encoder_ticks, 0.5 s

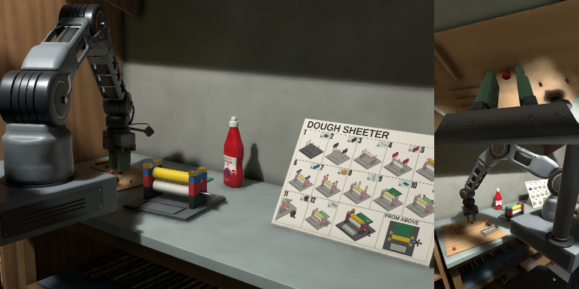R joints -32 56 83 0 41 -143, 507 281 33, 0 0 -100, -9 -100 0, 30. Torso joints 450. Base. Camera -605 -1067 483, 74 64 -22, 66 -75 0
1681,2689,2989,2046,2514,424,30,450,0,0,2048

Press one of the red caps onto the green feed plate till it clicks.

1681,2704,2983,2046,2505,424,0,450,0,0,2048
